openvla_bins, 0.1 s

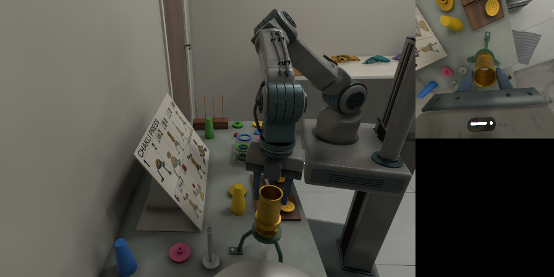R 141 127 595, 3 87 50, 94 15 -30, 51. Base. Camera 607, -4 -87 -50

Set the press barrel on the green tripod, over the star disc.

128 128 128 128 128 128 94 128 128 128
